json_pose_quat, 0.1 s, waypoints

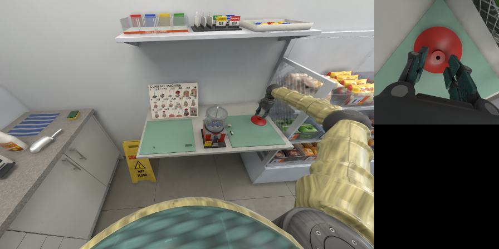R 767 -833 72, 0 0 -100, -94 -33 0, 45. Base. Head -14 44. Camera 130 -52 760, 70 -16 -70, -24 -97 -2
{"arm": {"position": [0.767, -0.833, 0.072], "rotation": [0.000, 0.815, -0.580, 0.002], "gripper": 0.045}, "base": [0.000, 0.000, 0.000], "head": [-0.242, 0.768]}

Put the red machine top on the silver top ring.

{"arm": {"position": [0.767, -0.833, 0.055], "rotation": [-0.003, 0.815, -0.580, 0.003]}, "head": [-0.239, 0.768]}
